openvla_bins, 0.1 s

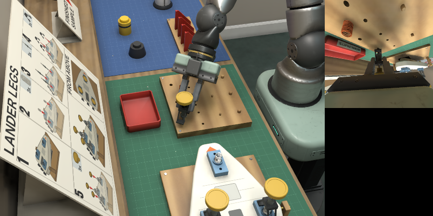R 59 -7 1015, -29 96 6, 92 29 -26, 21. Camera 796, 1 -69 -72

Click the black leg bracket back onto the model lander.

129 121 121 128 127 127 0
